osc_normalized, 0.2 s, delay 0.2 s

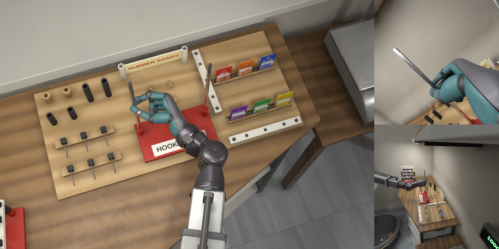R 720 -159 225, 49 87 -8, 87 -49 8, 5, tips 16 41 122, 21 61 121, 3 60 122, -9 31 78, -19 32 71. Camera 230 -79 1324, 33 -15 -93, -39 -92 1

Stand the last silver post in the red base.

[0.001, -0.002, -0.079, 0.000, 0.000, 0.000, 1.00, 0.000, 0.000, 0.000, 0.000, 0.000, 0.000, 0.000, 0.000, 0.000, 0.000, 0.000, 0.000, 0.000, 0.000, 0.000]
